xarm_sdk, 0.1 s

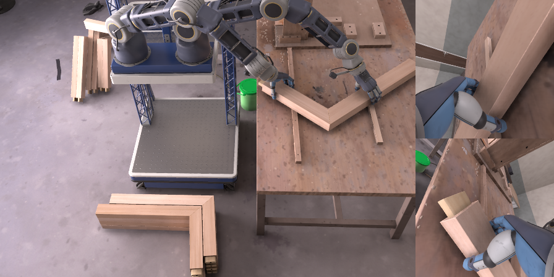R 356 498 835, 17 18 -97, -74 68 0, 68, tips 13 -1 104, 18 79 105, 3 81 105, -10 81 102. L 385 827 835, -17 21 -96, -78 -63 0, 69, tips 13 2 104, 18 -79 105, 3 -81 105, -10 -81 102. Camera 1668 393 2042, -65 -11 -75, -7 99 -8
right.set_servo_cartesian([355.6, 498.3, 835.0, -179.9, 14.2, -132.6])
right.set_gripper_position(720)
right.move_thumb(12.8, -0.8, 104.4)
right.move_index(17.6, 79.1, 105.5)
right.move_middle(3.4, 81.0, 105.2)
right.move_ring(-10.4, 80.9, 102.2)
left.set_servo_cartesian([384.8, 826.5, 834.7, -180.0, 15.9, -51.0])
left.set_gripper_position(728)
left.move_thumb(12.9, 1.5, 104.4)
left.move_index(17.6, -79.3, 105.4)
left.move_middle(3.5, -80.9, 105.2)
left.move_ring(-10.4, -81.1, 102.1)

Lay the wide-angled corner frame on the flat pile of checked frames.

right.set_servo_cartesian([355.6, 498.3, 834.9, -179.9, 14.2, -132.6])
right.set_gripper_position(634)
right.move_thumb(12.8, 4.6, 104.4)
right.move_index(17.6, 75.2, 105.5)
right.move_middle(3.4, 76.0, 105.2)
right.move_ring(-10.4, 75.9, 102.2)
left.set_servo_cartesian([384.9, 826.5, 834.7, -180.0, 15.9, -51.0])
left.set_gripper_position(637)
left.move_thumb(12.9, -3.8, 104.4)
left.move_index(17.6, -74.4, 105.4)
left.move_middle(3.5, -75.9, 105.2)
left.move_ring(-10.4, -76.2, 102.1)
